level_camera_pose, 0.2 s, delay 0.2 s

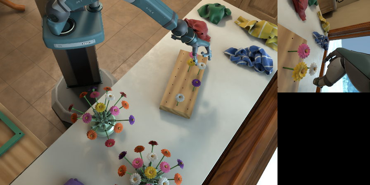R 354 1005 772, 25 82 -51, 90 -1 43, 40, tips 15 9 124, 15 84 125, 6 43 74. Base. Camera 1177, 2 87 50, 100 -3 0
R589751443525582449590499543040t500500500i500500500m500500500 B500500500

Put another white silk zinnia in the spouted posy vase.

R589757443525582448590499543031t500506500i500493500
